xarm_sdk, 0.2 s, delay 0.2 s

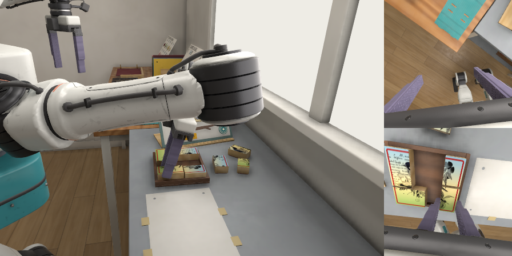R 363 -265 41, -19 20 -96, -72 -70 0, 38. L 428 227 244, 0 0 -100, 0 -100 0, 128. Base. Camera -113 -662 422, 77 51 -39, 56 -82 3
right.set_servo_cartesian([363.1, -265.1, 41.0, -179.7, 15.9, -45.8])
right.set_gripper_position(252)
left.set_servo_cartesian([427.5, 227.1, 243.9, 179.9, 0.0, 0.0])
left.set_gripper_position(850)
base.move(0.0, 0.0, 0.0)

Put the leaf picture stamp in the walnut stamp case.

right.set_servo_cartesian([362.1, -265.1, 37.0, -179.7, 15.9, -45.9])
right.set_gripper_position(351)
base.move(-0.1, 0.0, 0.0)
